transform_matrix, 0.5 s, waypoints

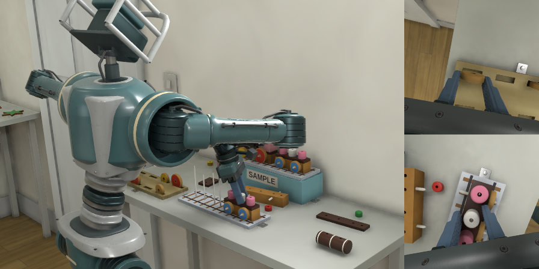R 383 -77 69, 17 -22 -96, -81 -58 -1, 36. L 340 471 53, 26 1 -97, 8 -100 1, 38. Base. Camera -650 -1330 762, 56 78 -29, 80 -60 -6
right matrix: 0.556 -0.815 0.166 0.383 -0.783 -0.580 -0.224 -0.077 0.279 -0.006 -0.960 0.069; gripper: 0.036
left matrix: 0.962 0.083 0.260 0.340 0.083 -0.996 0.011 0.471 0.260 0.011 -0.966 0.053; gripper: 0.038
base: 0.000 0.000 0.000

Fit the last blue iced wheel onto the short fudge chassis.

right matrix: 0.555 -0.815 0.168 0.380 -0.783 -0.580 -0.224 -0.088 0.280 -0.007 -0.960 0.100; gripper: 0.070
left matrix: 0.914 -0.323 0.245 0.377 -0.309 -0.946 -0.093 0.368 0.262 0.009 -0.965 0.092; gripper: 0.036
